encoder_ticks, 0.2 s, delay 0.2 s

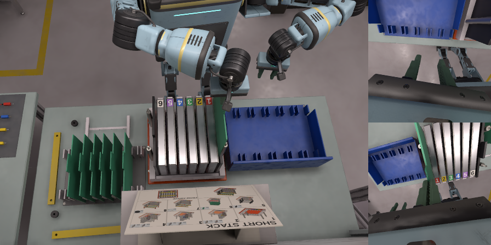R joints 135 1 -109 69 130 -88 68, 450 30 1248, 0 0 -100, -11 -99 0, 3. L joints 129 62 -112 136 103 -84 55, 300 252 1100, 0 0 -100, -27 -96 0, 39. Torso joints 513. Base. Camera 845 -177 2119, -36 7 -93, 16 99 1
3586,2061,807,2839,3529,1044,2816,3,3513,2749,772,3598,3219,1097,2679,39,513,0,0,2048

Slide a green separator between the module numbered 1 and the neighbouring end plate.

3570,2067,797,2872,3514,1078,2832,0,3516,2749,773,3599,3220,1096,2680,39,512,0,0,2048
